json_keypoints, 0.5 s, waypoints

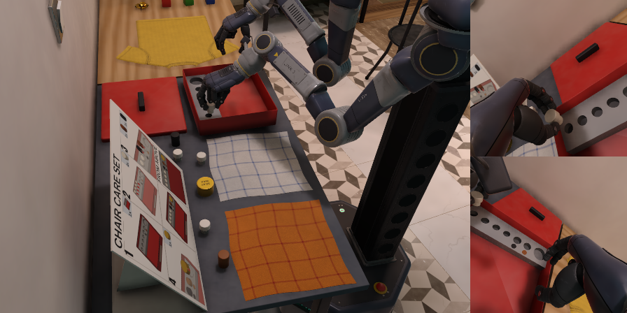R 369 -381 927, 10 0 -99, 99 0 10, 45, tips 15 17 124, 24 76 125, 6 77 125, -10 40 66, -21 39 59. L 473 -165 878, 22 1 -98, -97 -5 -22, 19, tips 15 -29 124, 24 -63 125, 6 -63 125, -10 -42 56, -22 -42 51. Base. Camera 631 851 1633, -16 -71 -69, -98 20 3
{"right": {"points": [356.1, -381.3, 1046.2, 336.4, -381.0, 923.4, 400.9, -380.9, 930.2], "thumb": [15.0, 16.9, 123.9], "index": [23.8, 76.5, 125.4], "middle": [5.9, 77.3, 125.4], "ring": [-9.9, 40.0, 66.4], "little": [-21.1, 39.1, 59.2]}, "left": {"points": [446.6, -166.4, 995.2, 454.1, -166.1, 873.9, 492.2, -164.2, 882.5], "thumb": [15.3, -28.6, 124.4], "index": [23.9, -62.6, 125.5], "middle": [6.2, -62.6, 125.2], "ring": [-10.4, -42.3, 56.1], "little": [-21.8, -41.7, 51.0]}, "base": [0.0, 0.0, 0.000]}

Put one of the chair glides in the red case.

{"right": {"points": [356.1, -381.5, 1046.2, 336.3, -381.3, 923.4, 401.1, -381.1, 930.2], "thumb": [15.2, 16.8, 123.9], "index": [23.8, 76.4, 125.4], "middle": [5.9, 77.2, 125.4], "ring": [-10.0, 40.1, 66.6], "little": [-20.8, 39.1, 59.2]}, "left": {"points": [444.8, -166.1, 961.3, 459.4, -165.4, 841.6, 483.3, -164.3, 847.0], "thumb": [16.9, -43.4, 120.3], "index": [22.6, -55.0, 123.3], "middle": [6.4, -56.3, 123.0], "ring": [-10.6, -42.6, 55.8], "little": [-21.4, -41.6, 51.0]}, "base": [0.0, -0.1, 0.000]}
